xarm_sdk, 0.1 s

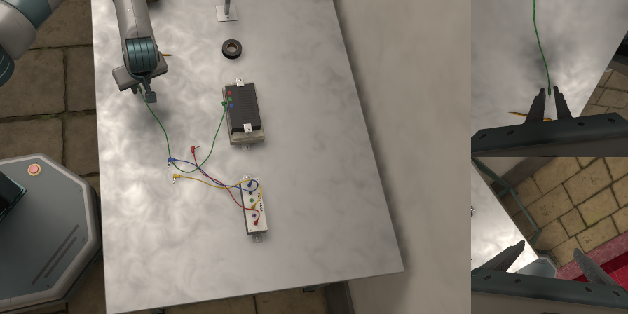R 694 -76 213, 0 0 -100, 0 -100 0, 128. L 262 490 17, -23 12 -96, -49 -87 0, 22. Camera 748 30 1179, -12 35 -93, 85 53 8
right.set_servo_cartesian([693.6, -75.9, 212.6, 179.9, 0.1, 0.0])
right.set_gripper_position(850)
left.set_servo_cartesian([261.7, 490.5, 17.0, 179.7, 15.2, -29.4])
left.set_gripper_position(144)

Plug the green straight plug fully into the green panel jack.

right.set_servo_cartesian([693.5, -76.0, 212.6, 179.9, 0.1, 0.0])
left.set_servo_cartesian([261.8, 490.7, 13.7, 179.7, 15.2, -29.4])
